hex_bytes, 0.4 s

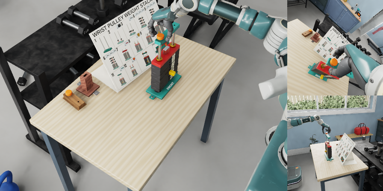R 67 781 1011, 0 100 0, -83 0 56, 46, tips 15 16 124, 24 77 125, 6 77 125, -10 40 66, -22 39 60. Base. Camera 1108, 0 75 67, 100 0 0

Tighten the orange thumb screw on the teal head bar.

805804802800800800D018008BE8038017488017FF747801800800800800800800800800800
